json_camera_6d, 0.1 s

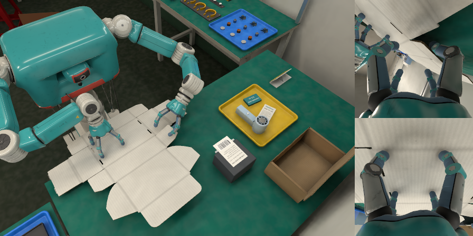R -294 106 1068, 15 72 67, 98 -2 -19, 120, tips 0 -67 123, 67 0 123, 0 66 123, -67 0 123. L -56 40 1042, -55 83 9, 57 30 76, 80, tips 0 47 123, 46 0 124, 0 -46 123, -46 0 123. Base. Camera 941, 0 -59 -81
{"right": {"position": [-0.294, 0.106, 1.068], "rotation": [0.123, -0.690, 0.713, 0.981, -0.024, -0.192], "gripper": 0.120, "thumb": [0.000, -0.067, 0.123], "index": [0.067, 0.000, 0.123], "middle": [0.000, 0.066, 0.123], "ring": [-0.067, 0.000, 0.123]}, "left": {"position": [-0.056, 0.040, 1.042], "rotation": [-0.603, -0.472, 0.643, 0.574, 0.303, 0.761], "gripper": 0.080, "thumb": [0.000, 0.047, 0.123], "index": [0.046, 0.000, 0.124], "middle": [0.000, -0.046, 0.123], "ring": [-0.046, 0.000, 0.123]}, "base": [0.000, 0.000, 0.000]}

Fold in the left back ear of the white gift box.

{"right": {"position": [-0.294, 0.111, 1.073], "rotation": [0.123, -0.696, 0.707, 0.980, -0.027, -0.197], "gripper": 0.105, "thumb": [0.000, -0.062, 0.124], "index": [0.065, 0.000, 0.124], "middle": [0.000, 0.065, 0.123], "ring": [-0.060, 0.000, 0.125]}, "left": {"position": [-0.072, 0.026, 1.015], "rotation": [-0.603, -0.472, 0.644, 0.595, 0.272, 0.756], "gripper": 0.079, "thumb": [0.000, 0.047, 0.123], "index": [0.047, 0.000, 0.124], "middle": [0.000, -0.046, 0.123], "ring": [-0.046, 0.000, 0.123]}, "base": [0.000, 0.000, 0.000]}
